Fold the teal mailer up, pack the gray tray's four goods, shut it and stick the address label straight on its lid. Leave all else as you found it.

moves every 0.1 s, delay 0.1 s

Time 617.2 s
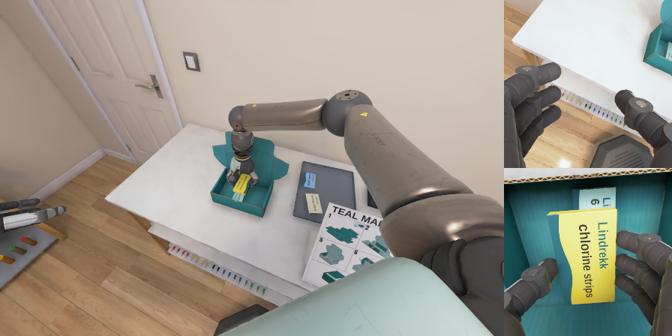C547 R491654371498600501406497534051t500464645i523533647m500533647r477533647e553555338 L381596302514569571599484496050t500535645i523467647m500467647r477467647e363562178 E480547

R502499499
hold
hold
hold
hold
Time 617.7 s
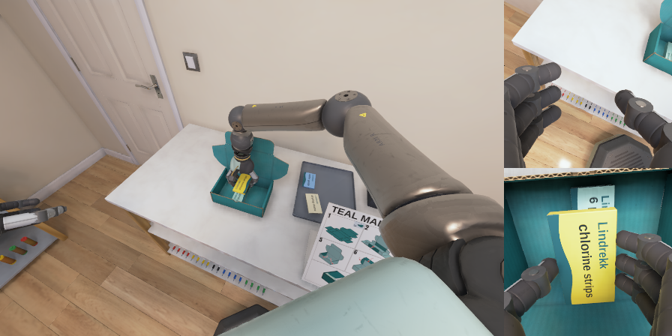C547 R491654372497600501406497534051t500464645i523533647m500533647r477533647e553555338 L381596302514569571599484496050t500535645i523467647m500467647r477467647e363562178 E480547

R503499499
hold
hold
hold
R502515499500499500500e494507500
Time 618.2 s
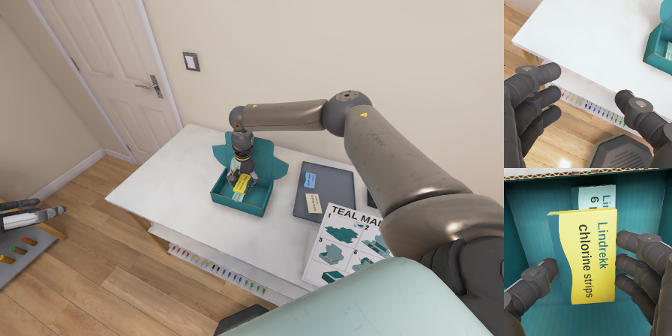C547 R491654372497600502406497534051t500464645i523533647m500533647r477533647e553555338 L381596302514569571599484496050t500535645i523467647m500467647r477467647e363562178 E480547

R503531499e490514500
R503536499e490521499
R501530499e492520498
R502522499e494513498
R502515499
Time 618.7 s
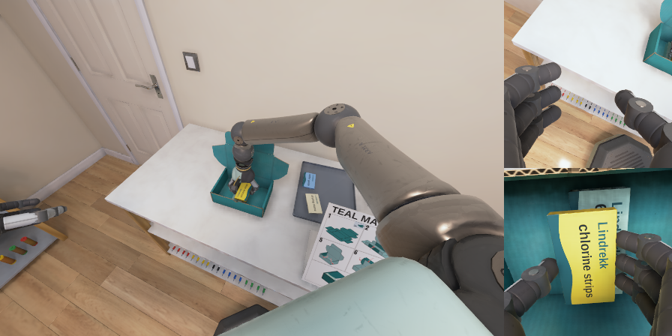C547 R492670371498600501406497534051t500464645i523533647m500533647r477533647e550563337 L381596302514569571599484496050t500535645i523467647m500467647r477467647e363562178 E480547

R501507499
Rt500504500
Rt500501500i500499500m500499500r500499500
Rt500499500i500501500m500501500r500501500
hold
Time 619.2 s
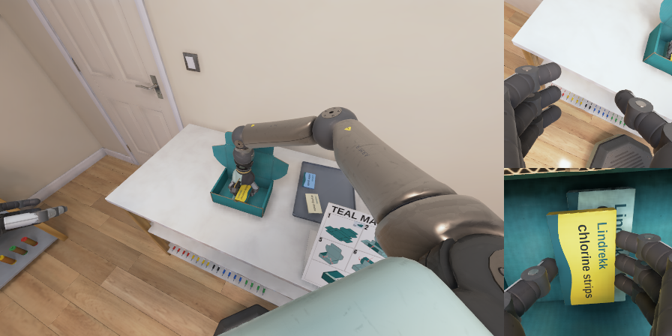C547 R492671372497600502406497534052t500462645i523532646m500532646r477532646e549564337 L381596302514569571599484496050t500535645i523467647m500467647r477467647e363562178 E480547

Ri500502501m500502501r500502501
Rt500499500i500503501m500503501r500503501
Rt500497500i500505501m500506501r500506501
Rt500494500i500510500m500510500r500510500
Ri500511500m500511500r500512500
Rt500497500i500511500m500511500r500511500
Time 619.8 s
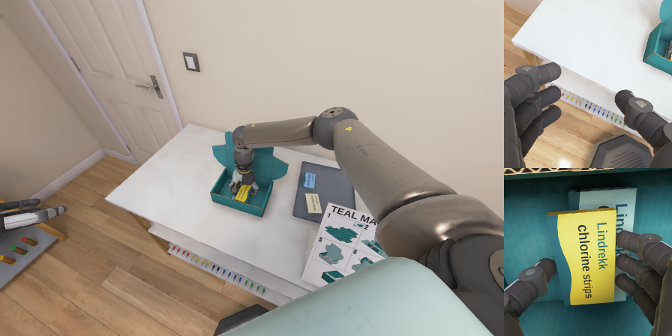C547 R492671372497600502406496534060t500459645i523536646m500537646r477536646e550564337 L381596302514569571599484496050t500535645i523467647m500467647r477467647e363562178 E480547

Rt500499500i500508500m500509500r500509500
Rt500501500i500506500
Rr500499500
Ri500502501m500498500r500496500
Ri500500501m500495500r500495500
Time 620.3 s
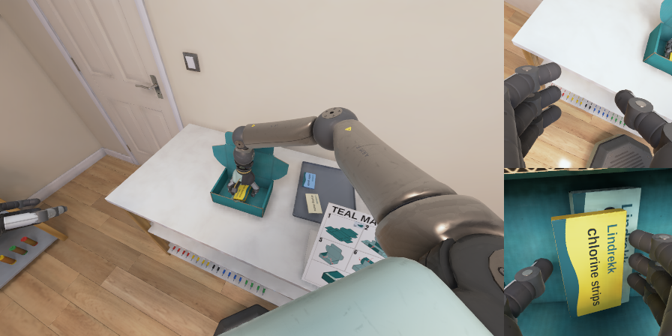C547 R492672372497600502406496534071t500457645i523545646m500546646r477545646e550564337 L381596302514569571599484496050t500535645i523467647m500467647r477467647e363562178 E480547

Ri500498501
Ri500495500m500496500r500497500
R502496499m500496500
R502478499i500495500r500497500
R501458498i500497500
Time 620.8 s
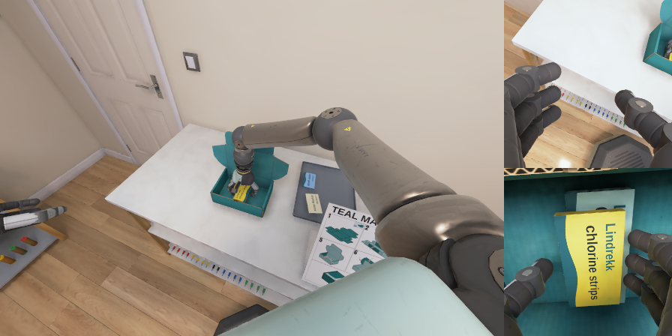C547 R492670371498600501406497534066t500458645i523542646m500541646r477541646e551562337 L381596302514569571599484496050t500535645i523467647m500467647r477467647e363562178 E480547

R499449492i500499500m500500501r500500501
R501452485m500501500r500501500
R516465481499498499500m500501500r500501500
R534479481499497500500t500499500i500501500r500501500e535480497
R546492485499496500500e543485495 Le499499502
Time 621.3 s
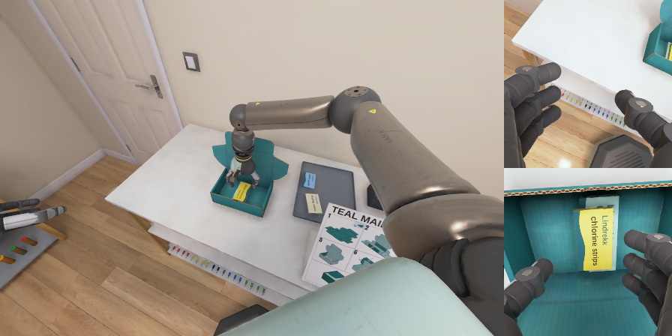C547 R496648365498600501405497532066t500458645i523541647m500541647r477541647e564549338 L381596302514569571599484496050t500535645i523467647m500467647r477467647e364561178 E480547

R551498488500496500500m500501500r500501500e545494492
R553502489499496500500e546499489
R551501491500495500500t500499500i500501500r500501500
R552504492500495500500
R551504494499495500500t500499500i500501500m500501500r500501500
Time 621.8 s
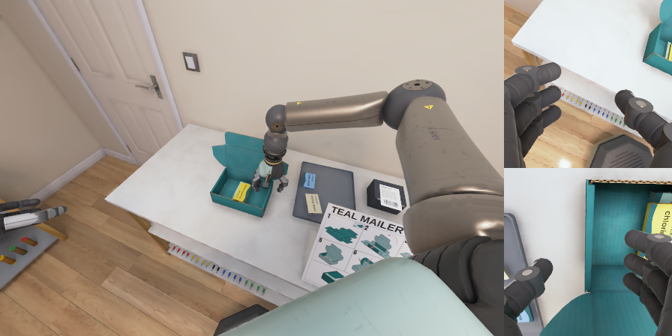C547 R522648359497600501403497524067t500457645i523542647m500542647r477542647e589548330 L381596302514569571599484496050t500535645i523467647m500467647r477467647e363562178 E480547

R553506497499494500500
R552508499500494500500t500499500i500501500m500501500r500501500
R552510500500494500500e531503479
R551512502500494499500t500499500i500501500m500501500r500501500e526502481
R550514504500494500500t500499500i500501500e524504481
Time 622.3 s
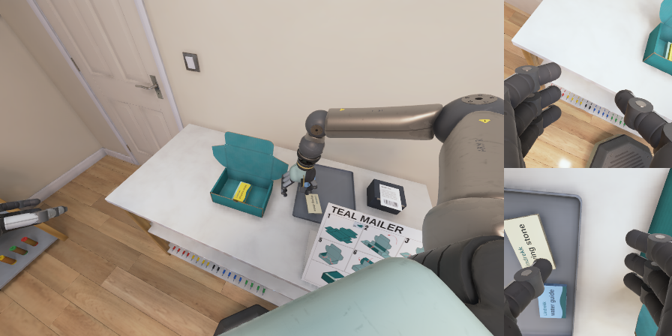C547 R550652358497600500401497513068t500456645i523542647m500542647r477542647e608549319 L381596302514569571599484496050t500535645i523467647m500467647r477467647e362562178 E480547

R548517504500494500500
R536528502500496500500
R521536501500497500500
R510525500
R502508500
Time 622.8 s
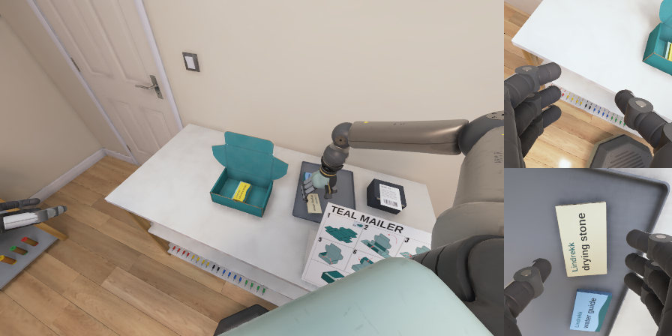C547 R569666360497600500400497505069t500456645i523543647m500543646r477543647e613554314 L380596302514569571599484496050t500535645i523467647m500467647r477467647e362562178 E480547

hold
hold
hold
hold
hold
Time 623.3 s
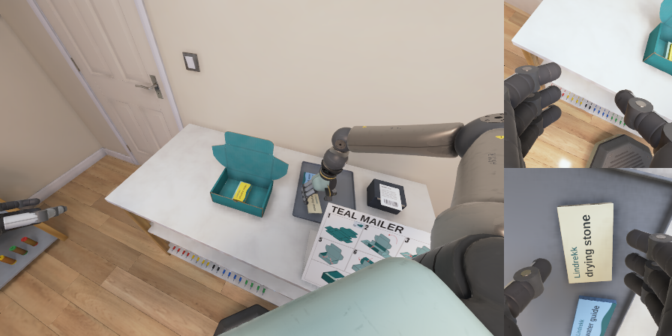C547 R570667360497600500400497505069t500456645i523543647m500543646r477543647e613554314 L381596302514569571599484496050t500535645i523467647m500467647r477467647e362562178 E480547

R499499499
hold
hold
hold
R500504500500501500500
R500512500500502500500
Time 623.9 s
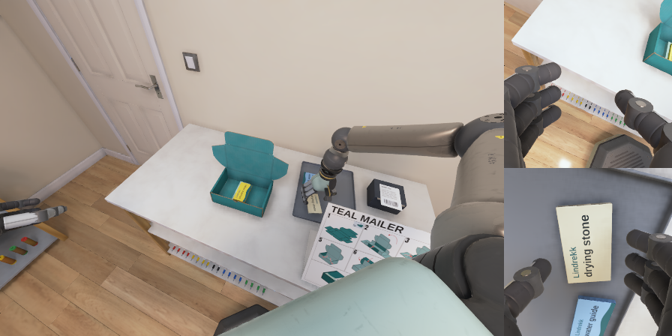C547 R569667360497600500400497505069t500456645i523543647m500543646r477543647e613555315 L381596302514569571599484496050t500535645i523467647m500467647r477467647e362562178 E480547

R500518499
R500519499501501500500
R500515499
R501508499
R501503499500500500500
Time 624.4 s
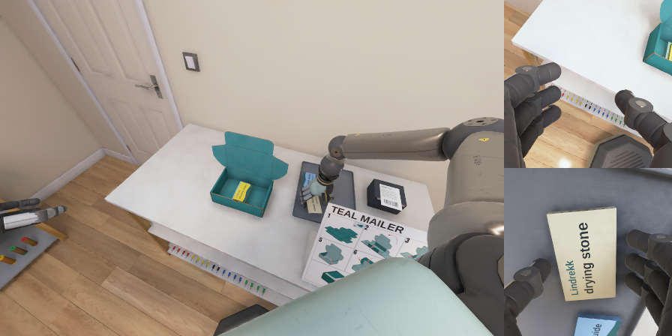C547 R569676360497600501400497507069t500456645i523543647m500543646r477543647e611558316 L381596302514569571599484496050t500535645i523467647m500467647r477467647e362562178 E480547

R500502499
Rt500504500i500496500m500496500r500497500
Rt500508500i500493500m500493500r500493500
R501502499t500511500i500490500m500490500r500490500
Rt500502500i500499500m500499500r500499500
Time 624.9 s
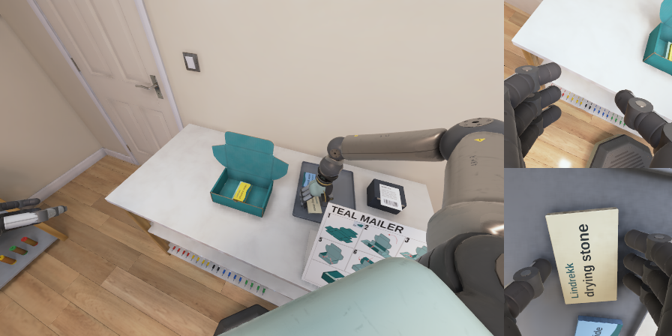C547 R569676360498600501400498507064t500457644i523539647m500539647r477539647e610558317 L381596302514569571599484496050t500535645i523467647m500467647r477467647e363562179 E480547

Rt500506500i500499500m500499500r500498500
Rt500508500i500498500m500498500r500498500
hold
hold
Ri500498500m500498500r500497500
Rt500507500m500497500
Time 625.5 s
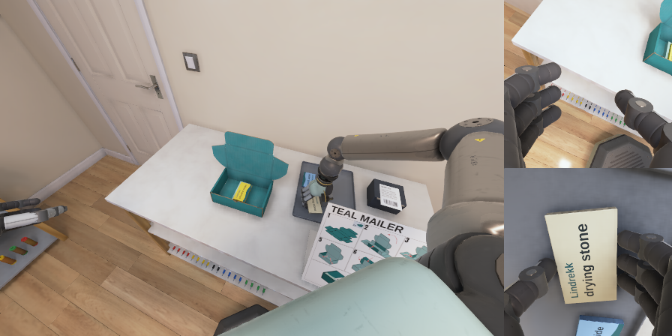C547 R569676360499600501400499507055t500461645i523534647m500534647r477535647e610558317 L381596302514569571599484496050t500535645i523467647m500467647r477467647e363562179 E480547

Ri500498500
hold
Rt500507499
R500496499500500501500
R500490499
R499477499i500497499m500497499r500497499
R498461498
R489457496500501500500
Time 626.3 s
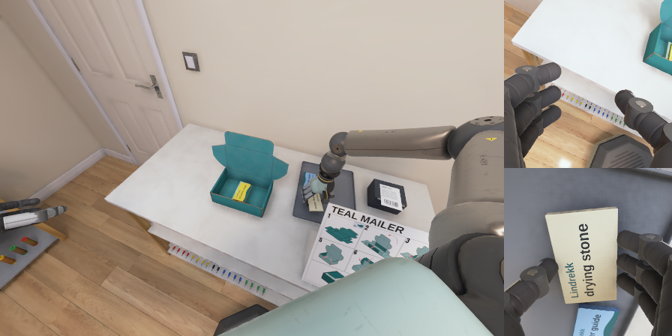C547 R569666360498600501400498507054t500462645i523534646m500534647r477535646e614555314 L381596302514569571599484496050t500535645i523467647m500467647r477467647e362562178 E480547

R474464494500503500500
R461476492499505500500
R454485492499505500500e477492520
R451489492500505500500
R451490493500505500500
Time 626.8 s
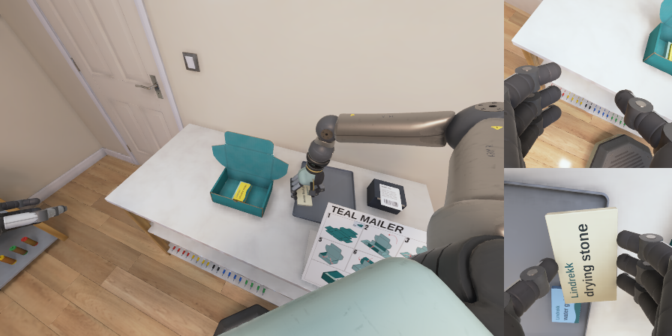C547 R548654356498600501401497515054t500462645i523534646m500534646r477535646e606550321 L381596302514569571599484496050t500535645i523467647m500467647r477467647e363562178 E480547

R452492495500505500500
R451493498500505500500
R450494503500505500500e456498522
R451495507500505501500e455496519
R452496510500505501500
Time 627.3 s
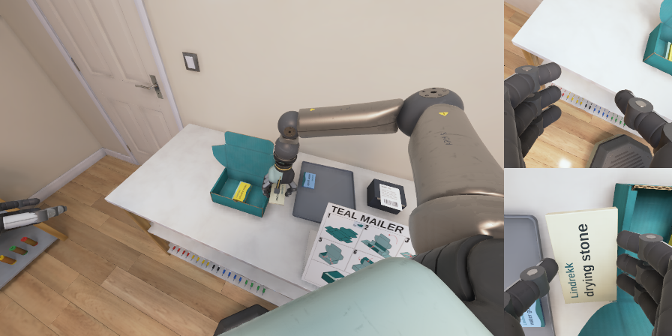C547 R521651357498600501403498525054t500462645i523534646m500534646r477535646e585550332 L381596302514569571599484496050t500535645i523467647m500467647r477467647e363562178 E480547

R452497512500504500500
R452497513500504500500
R453497513501504501500
R459503517501503501500
R472512524501502500500
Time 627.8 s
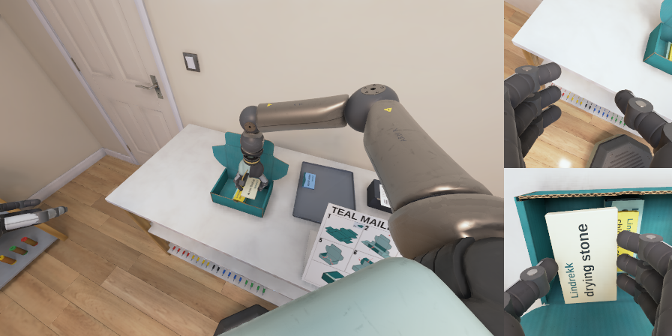C547 R495650365497600501405497532054t500462645i523534646m500534646r477535646e560552338 L381596302514569571599484496050t500535645i523467647m500467647r477467647e363562178 E480547

R485514521500502500500
R495507510
hold
R502499499
hold
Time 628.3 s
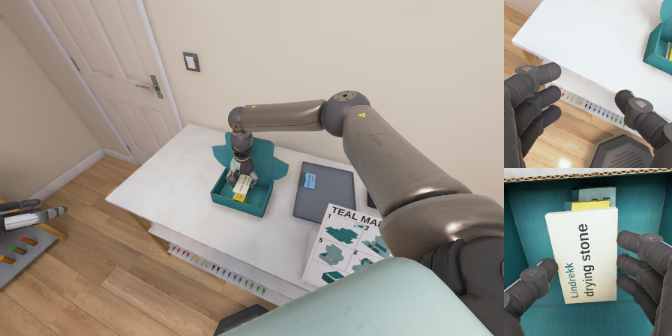C547 R491654371498600501406498533054t500462645i523534646m500534646r477535646e552555338 L381596302514569571599484496050t500535645i523467647m500467647r477467647e363562178 E480547

hold
R501513499
R501527499
R502530499e491516499
R502524500e492512499
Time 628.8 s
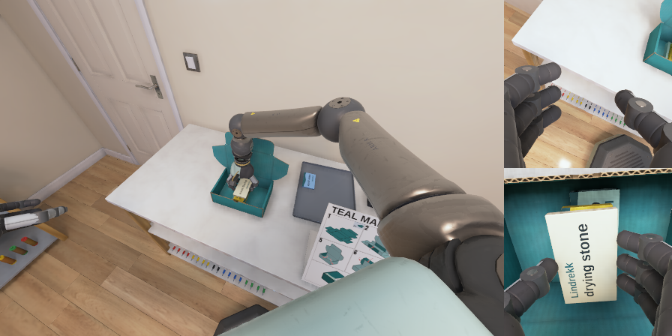C547 R491663371498600501406498533054t500462645i523534646m500534646r477535646e550559337 L381596302514569571599484496050t500535645i523467647m500467647r477467647e363562178 E480547

R501518499e493511499
R501512499e494508499
R501505499
R502502499t500505500i500498500m500498500r500498500
Rt500502500i500499500m500499500r500499500
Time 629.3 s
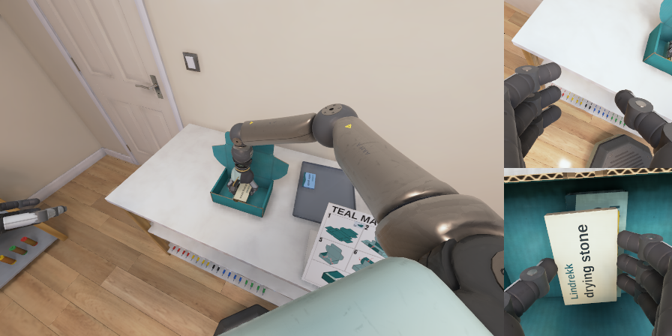C547 R491668371498600501406497533054t500462645i523534646m500534646r477534646e549562338 L381596302514569571599484496050t500535645i523467647m500467647r477467647e363562178 E480547

Rt500499500i500501500m500501500r500501500
hold
Rt500499500i500501500m500501500r500501500
Rt500499500i500502500m500502500r500502500
Rt500497500i500504500m500504500r500504500
Rt500495500i500507500m500506500r500505500
Rt500496500i500505500
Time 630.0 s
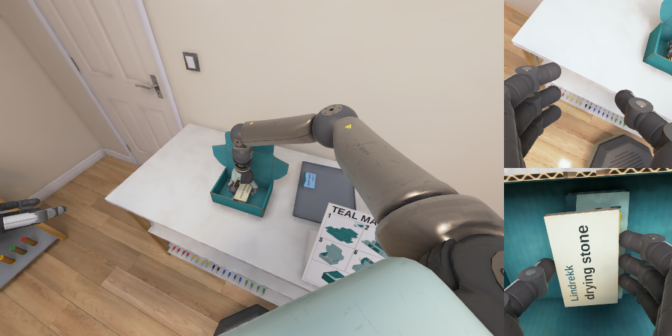C547 R491669371498600501406497533060t500460645i523537646m500538646r477538646e549562337 L381596302514569571599484496050t500535645i523467647m500467647r477467647e363562178 E480547

Rt500498500r500503500
hold
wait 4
R502499499
hold
hold
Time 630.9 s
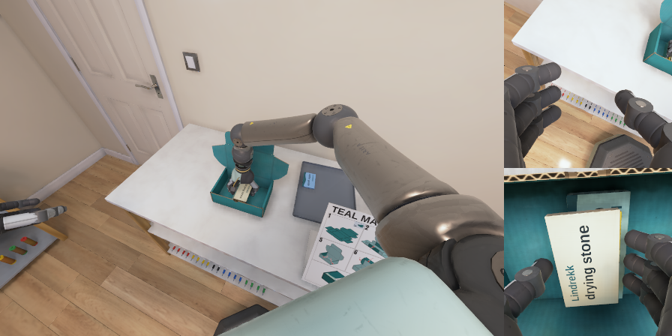C547 R491669371498600501406497533067t500457645i523541646m500541646r477541646e549562337 L381596302514569571599484496050t500535645i523467647m500467647r477467647e363562178 E480547

hold
R501477500
R502454498
R502447490500498501500
R506455481500495500500t500498500i500502500m500501500r500502500
R524470482500486500500t500497500i500503500m500503500r500503500e527477498
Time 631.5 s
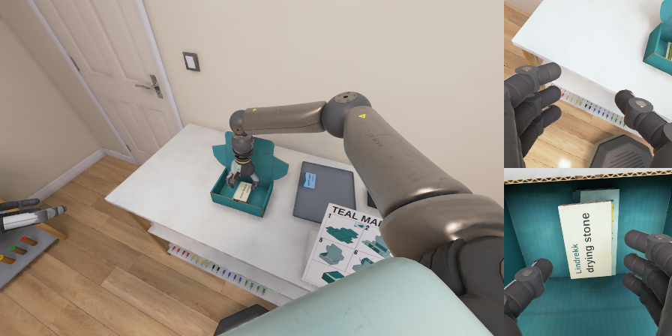C547 R492652368497600501405497531067t500457645i523541646m500541646r477541646e557551338 L381596302514569571599484496050t500535645i523467647m500467647r477467647e363562178 E480547

R542485487500477500500t500499500i500501500m500501500r500501500e540483496
R553494491499472500500t500496500i500504500m500504500r500504500e546490493
R556497493499471500500t500499500i500501500m500501500r500501500e546492490
R555498493499471499500t500495500i500504500m500505500r500504500e544492488
R553497493500471499500t500499500i500501500m500501500r500501500e541493486
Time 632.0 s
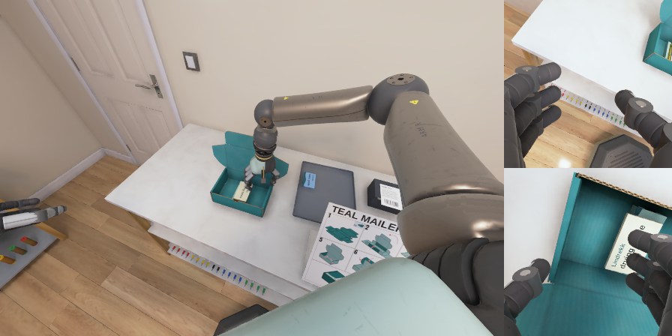C547 R515644362497600500401497486072t500454645i523544646m500544646r477544646e581544333 L381595302514569571599484496050t500535645i523467647m500467647r477467647e363562178 E480547

R553499496500471500500t500496500i500504500m500504500r500504500e539495484
R553501500499471500500t500499500i500501500m500501500r500501500
R552503508499472500500t500496500i500504500m500504500r500504500
R548505516500473500500t500499500i500501500m500501500r500501500
R544509524500475499500t500496500i500504500m500504500r500504500
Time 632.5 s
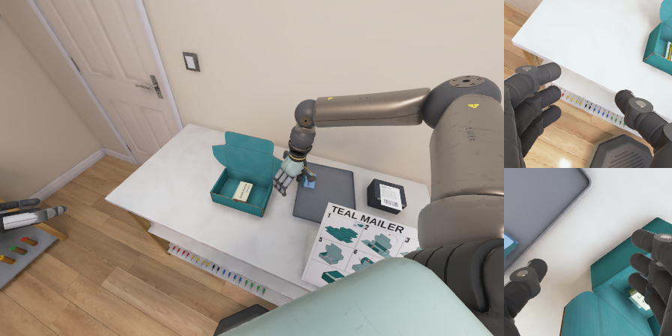C547 R543646363497600499422497438080t500451645i523548646m500548646r477548646e600543324 L381596302514569571599484496050t500535645i523467647m500467647r477467647e363562178 E480547

R540511532500477499500t500499500i500501500m500501500r500501500e499502501
R535513537501479500500t500496500i500504500m500504500r500504500e493506505
R531514539501480500500t500499500i500501500m500500501r500501500e489511508
R530516539500481500500t500496500i500504500m500503500r500504500e482517512
R528518537500482500500t500499500i500500501m500500501r500501500e476520513
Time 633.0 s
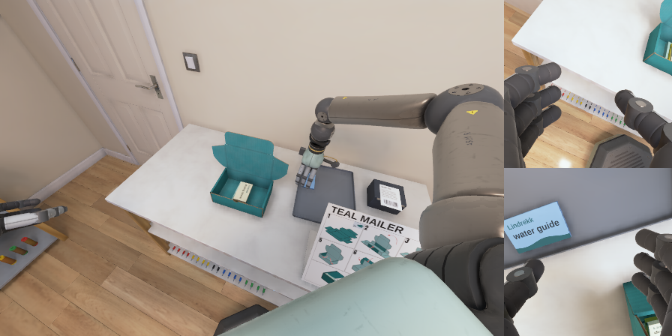C547 R563653382499600498454497411085t500448645i523551646m500551647r477551646e596548327 L381596302514569571599484496050t500535645i523467647m500467647r477467647e363562178 E480547

R521529527501487500500t500496500i500503500m500504500r500503500e476521512
R513537517502492500500t500493500i500506500m500506500r500506500
R506525507501496499500t500490500i500509500m500509500r500509500
R502509501t500491500i500508500m500508500r500508500
R500500499501500500500
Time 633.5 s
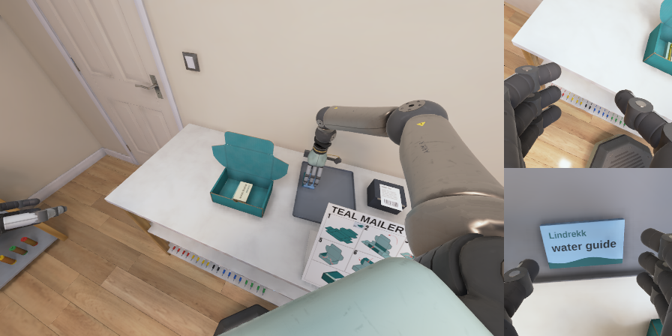C547 R572667393500600497470497405100t500440645i523559647m500559647r477559647e587557331 L381596302514569571599484496050t500535645i523467647m500467647r477467647e363562178 E480547

hold
hold
R501500500
R501508500500501500500
R501516500
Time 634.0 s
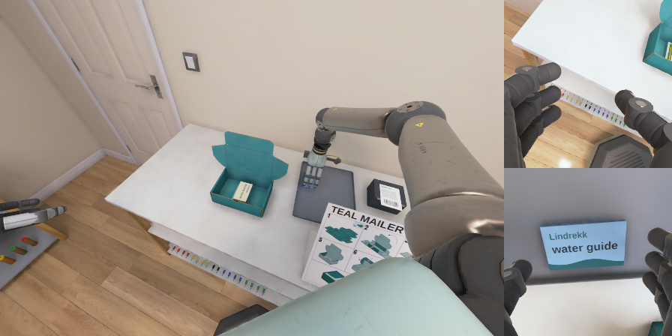C547 R572667393499600498470498405108t500436645i523561647m500562647r477562647e587558331 L381596302514569571599484496050t500535645i523467647m500467647r477467647e363562178 E480547

R501519500500501500500
R502517499
R501512499
R500506499
R500503498
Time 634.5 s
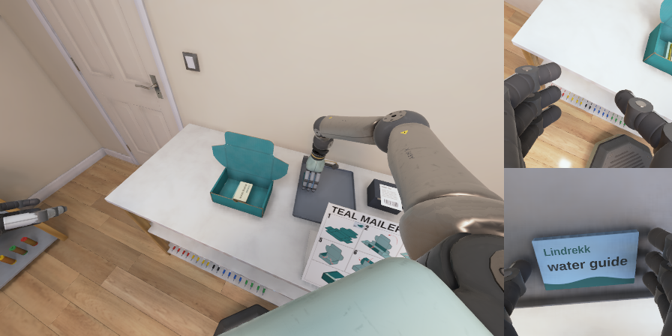C547 R572676393500600498469498405108t500436645i523561647m500562647r477562647e584563332 L381596302514569571599484496050t500535645i523467647m500467647r477467647e363562178 E480547

Rt500504500i500499500r500498500
R501502499t500508500i500495500m500496499r500495500
Rt500511500i500492500m500493499r500491500
Rt500513501i500489500m500490500r500489500
Rt500512501i500490500m500490500r500495500
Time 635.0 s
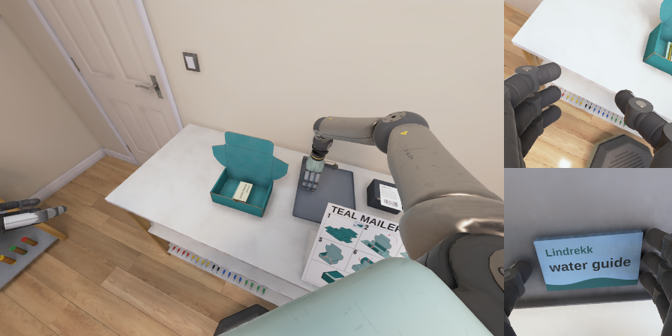C547 R572676394500600499468499405100t500439644i523556647m500557646r477556646e584563332 L381596302514569571599484496050t500535645i523467647m500467647r477467647e363562178 E480547

Ri500495500m500494500r500495500
Rt500499501i500501500m500495500r500495500
R501503497t500501501i500499500m500499500r500498500
Rt500505501i500496500m500498500r500498500
Ri500497500m500499500r500499500
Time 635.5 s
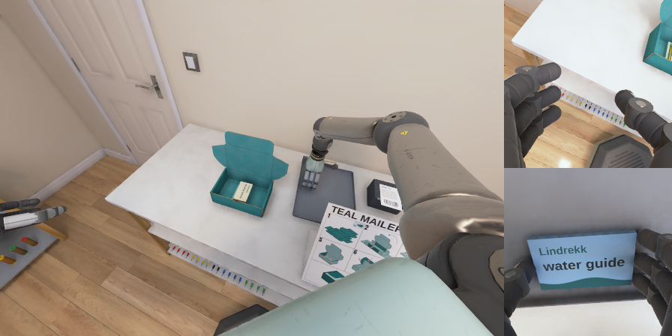C547 R572676394500600499469499405093t500440645i523552647m500551646r477550646e584563332 L381596302514569571599484496050t500535645i523467647m500467647r477467647e363562178 E480547

Rt500509501i500495500m500496500r500496500
Ri500495500
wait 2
R501494498
R501485497
R501468497500501500500
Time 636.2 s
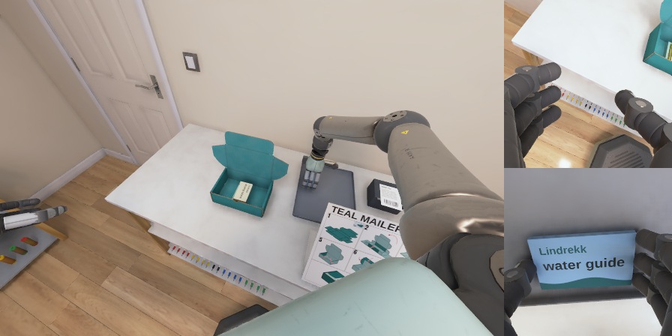C547 R572673393500600498469498405091t500441645i523550646m500550646r477550646e585561331 L381596302514569571599484496050t500535645i523467647m500467647r477467647e363562178 E480547

R500455492500503500500
R495461477499512500500
R490475461499521500500
R487487452500526500500
R486493450500527500500
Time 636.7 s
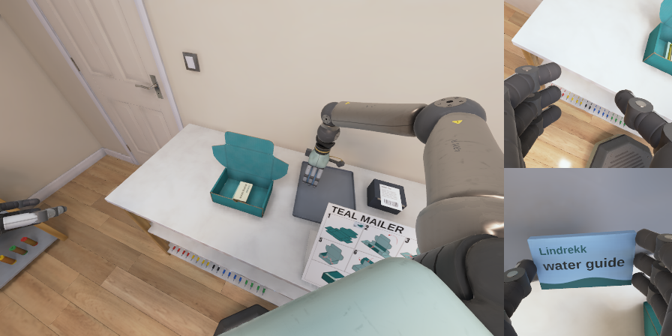C547 R568657379499600499444499417091t500441645i523550646m500550646r477550646e602552323 L381596302514569571599484496050t500535645i523467647m500467647r477467647e363562178 E480547

R483496449500529500500e524499482
R480496452499529500500
R471496457499530501500
R462495466500530500500
R455494481500527500500
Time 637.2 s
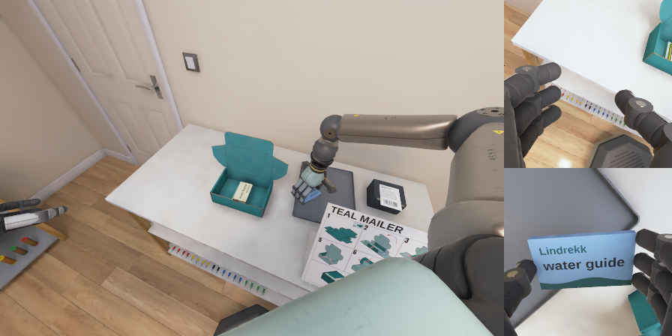C547 R554655356499600500409499459091t500441645i523550646m500550646r477550646e609553318 L380596302514569571599484496050t500535645i523467647m500467647r477467647e362562178 E480547

R450494494499523500500e468499523
R449495504499520500500e460499526
R449494509500517500500e457500525
R450495510500516501500e457501523
R449494511500516501500
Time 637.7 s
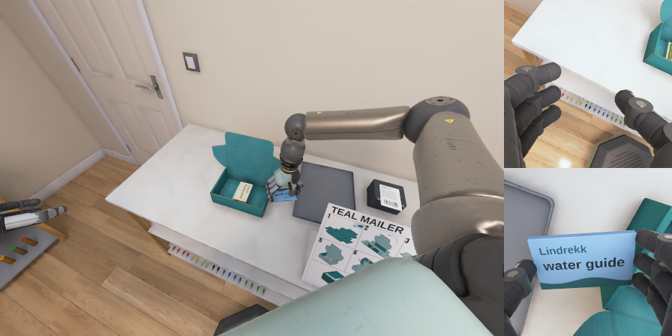C547 R526653358498600500400498495091t500441645i523550646m500550646r477550646e589553330 L381596302514569571599484496050t500535645i523467647m500467647r477467647e363562178 E480547

R450494511500516500500
R449494511501516500500e449494514
R451495511501516500500e449493511
R452496512501515501500e448493507 Le499498501
R462505517500513501500e453497504
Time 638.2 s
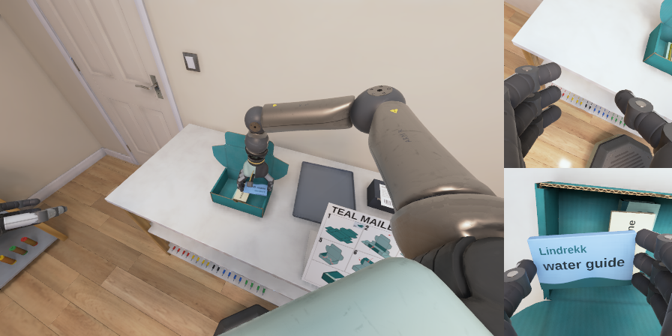C547 R498650364498600500403498525091t500441645i523550646m500550646r477550646e562551337 L381596302514569571599484496050t500535645i523467647m500467647r477467647e363562178 E480547

R475512523500510500500
R489510516
R498504505501501501500
R502499500501500501500
hold
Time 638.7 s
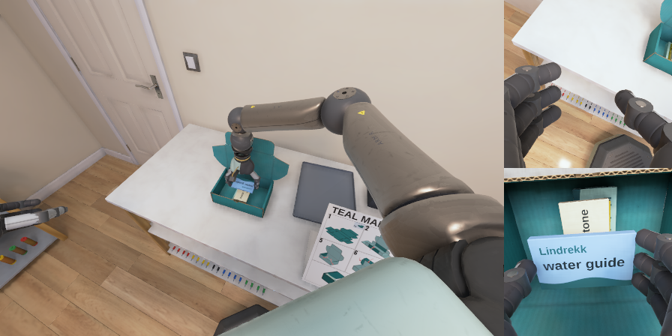C547 R491654371498600501406498534091t500441645i523550646m500550646r477550646e552553338 L381596302514569571599484496050t500535645i523467647m500467647r477467647e363562178 E480547

hold
R500517499
R500534499
R502533499
R502519500
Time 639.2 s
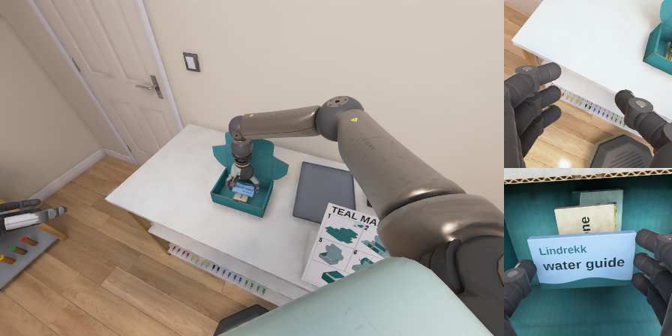C547 R491665371498600501406498533091t500441645i523550646m500550646r477550646e550559337 L381596302514569571599484496050t500535645i523467647m500467647r477467647e363562178 E480547

R502507499
Rt500506500
R501501499t500502500i500499500m500499500r500499500
Rt500499500i500501500m500501500r500501500
hold
